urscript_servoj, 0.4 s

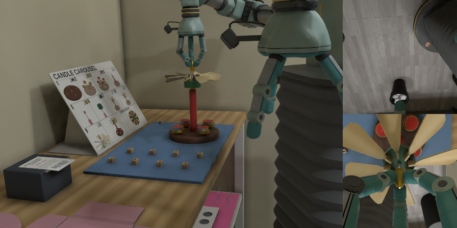R joints 123 85 -105 116 -129 134 -39, 339 -465 270, 0 0 -100, -93 -37 0, 9, tips 0 -13 146, 11 6 146, -11 6 146. L joints 93 64 -72 132 -123 131 -67, 348 289 255, 0 0 -100, 0 -100 0, 142, tips 0 82 147, 71 -41 147, -71 -41 147. Torso joints 427. Base. Camera 590 781 389, -13 -96 -23, -99 15 -4
servoj([2.1543, 1.4893, -1.8266, 2.0169, -2.2448, 2.3320, -0.6885]) # right
rq_move(238) # right
set_thumb([0.000, -0.013, 0.146]) # right
set_index([0.011, 0.006, 0.146]) # right
set_middle([-0.011, 0.006, 0.146]) # right
servoj([1.6147, 1.1153, -1.2634, 2.3068, -2.1459, 2.2789, -1.1724]) # left
rq_move(0) # left
set_thumb([0.000, 0.082, 0.147]) # left
set_index([0.071, -0.041, 0.147]) # left
set_middle([-0.071, -0.041, 0.147]) # left
set_torso([0.427])
set_base([0.000, 0.000, 0.0000])

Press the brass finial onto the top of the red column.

servoj([2.1054, 1.5050, -1.8368, 2.0338, -2.2231, 2.2475, -0.6389]) # right
rq_move(228) # right
set_thumb([0.000, 0.009, 0.132]) # right
set_index([-0.016, -0.011, 0.125]) # right
set_middle([0.015, -0.010, 0.126]) # right
set_base([0.000, 0.000, 0.0003])
